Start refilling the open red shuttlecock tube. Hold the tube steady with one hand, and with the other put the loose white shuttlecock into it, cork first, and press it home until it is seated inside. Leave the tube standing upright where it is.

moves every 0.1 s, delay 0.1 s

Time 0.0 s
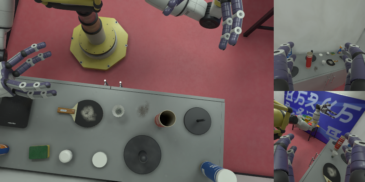C579 R400701316595507531532463413202t529383735i529616735m471616735r471384735e282782360 L552650339451507413413483547202t529617735i529383734m471383734r471617734e609761416

hold
Re490495500
Re476487501
Re466480502
Re464477503
Re465476503
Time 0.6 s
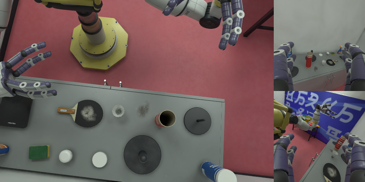C579 R400701316595507532532463413202t529383735i529616735m471616735r471384735e271774361 L552650339451507413413483547202t529617735i529383734m471383734r471617734e609761416

Re466475504
Re468473504
Re470472504
Re472471504
Re474471504
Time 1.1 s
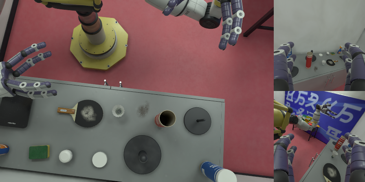C579 R400701316595507532532463413202t529383735i529616735m471616735r471384735e255761362 L552650339452507413413483547202t529617735i529383734m471383734r471617734e609761416

Re476471505
Re477469505
Re482473504
hold
hold
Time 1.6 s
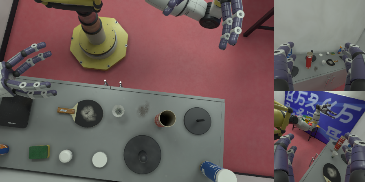C579 R400701316595507532532463413202t529383735i529616735m471616735r471384735e246748364 L552650339452507413413483547202t529617735i529383734m471383734r471617734e609761416

hold
hold
L497503498501500499500t500498500i500503500m500503500r500497500
L492507495502500498500t500488500i500512500m500512500r500488500
L486513491504500497500t500488500i500512500m500512500r500488500
